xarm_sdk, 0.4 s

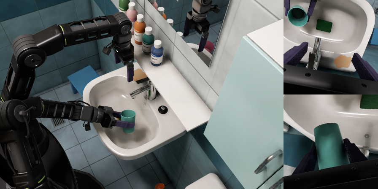R 489 50 892, 80 -28 -53, 7 92 -39, 64. L 549 199 1067, 0 0 -100, 0 100 0, 110. Camera 212 -549 2028, 29 50 -81, 87 -48 1
right.set_servo_cartesian([489.2, 50.2, 891.6, -143.8, 49.0, -155.2])
right.set_gripper_position(493)
left.set_servo_cartesian([549.0, 199.4, 1067.1, -180.0, 0.1, -180.0])
left.set_gripper_position(850)

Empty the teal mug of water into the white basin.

right.set_servo_cartesian([487.9, 56.3, 859.0, -140.8, 45.5, -151.3])
right.set_gripper_position(416)
left.set_servo_cartesian([549.1, 199.4, 1067.0, -180.0, 0.1, -180.0])
